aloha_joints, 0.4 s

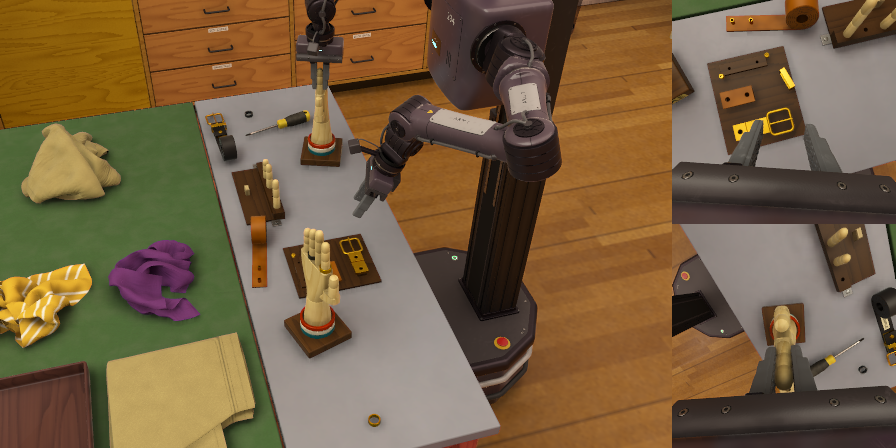R joints 131 39 -123 126 -68 22 102, 386 -151 246, 1 0 -100, 94 -35 1, 15. L joints 102 73 -119 139 -56 -27 -53, 390 206 145, 41 -14 -90, -33 -95 0, 46. Torso joints 741. Camera 808 1482 1295, -20 -71 -67, -96 27 1
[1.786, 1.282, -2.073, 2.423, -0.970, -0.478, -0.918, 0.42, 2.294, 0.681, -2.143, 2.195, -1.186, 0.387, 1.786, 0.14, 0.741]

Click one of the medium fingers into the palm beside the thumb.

[1.790, 1.275, -2.069, 2.416, -0.975, -0.468, -0.913, 0.42, 2.267, 0.674, -2.158, 2.186, -1.169, 0.368, 1.782, 0.00, 0.739]
